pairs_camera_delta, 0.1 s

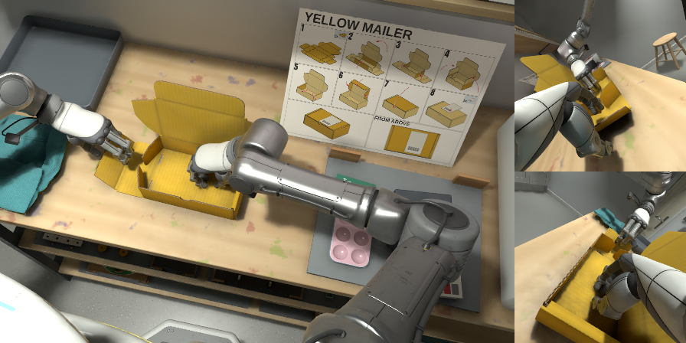R -103 25 1045, -3 43 90, -97 -23 8, 13, tips 17 39 132, 25 67 134, 7 69 134, -11 43 71. L -335 -37 1042, 24 48 84, -94 -9 32, 64, tips 12 -10 134, 26 -91 136, 7 -91 136, -11 -44 71. Base. Camera 969, 2 -44 -90

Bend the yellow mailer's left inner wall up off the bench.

R: position x=+3 y=+5 z=+7 rotation rx=-0.2 ry=+0.6 rz=-0.3 grip=+17 thumb thumb_x=-2 thumb_y=-12 thumb_z=+3 index index_x=+1 index_y=+7 index_z=+3 middle middle_x=+0 middle_y=+3 middle_z=+1 ring ring_x=+0 ring_y=+0 ring_z=+1 | L: position x=+5 y=+2 z=+6 rotation rx=+0.2 ry=-0.1 rz=+0.0 grip=+1 thumb thumb_x=+0 thumb_y=+0 thumb_z=+0 index index_x=+0 index_y=+0 index_z=+0 middle middle_x=+0 middle_y=+0 middle_z=+0 ring ring_x=+0 ring_y=+0 ring_z=+0 | base forward=+0 left=+0 turn_left=+0.0
